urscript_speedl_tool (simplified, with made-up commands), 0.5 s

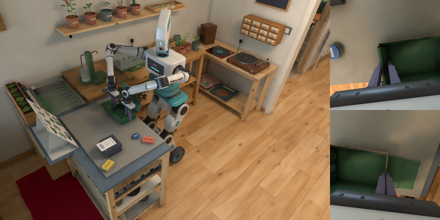R -378 1260 1574, 0 100 0, -69 0 72, 2. L -234 1265 1424, 1 100 -1, -69 2 72, 22. Base. Camera 1307, 3 63 77, 100 -5 0

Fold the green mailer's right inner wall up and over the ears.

right: speedl(in_tool([0.005, -0.003, 0.031, 0.00, 0.00, 0.00]), a=5)
right: rq_move(255)
left: speedl(in_tool([0.000, 0.000, 0.000, 0.00, 0.00, 0.00]), a=5)
left: rq_move(212)
set_base([0.000, 0.000, 0.000])
